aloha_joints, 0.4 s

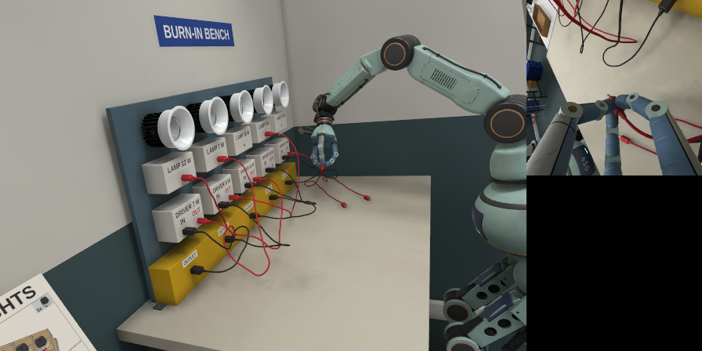R joints 20 40 75 -137 -83 -130, 526 -23 949, -8 70 -71, 3 -71 -71, 5, tips 0 -6 143, 11 4 145, -12 3 145. Torso joints 230. Base. Camera 174 1262 1298, 40 -88 -27, -92 -38 -13
[0.341, 0.693, 1.316, -2.391, -1.445, -2.269, 0.03, 0.000, -0.006, 0.143, 0.011, 0.004, 0.145, -0.012, 0.003, 0.145, 0.230, 0.000, 0.000, 0.000]

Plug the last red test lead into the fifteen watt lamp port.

[0.440, 0.558, 1.488, -2.156, -1.273, -1.934, 0.11, 0.000, 0.005, 0.137, -0.021, -0.007, 0.121, 0.020, -0.007, 0.121, 0.229, 0.000, 0.000, 0.000]
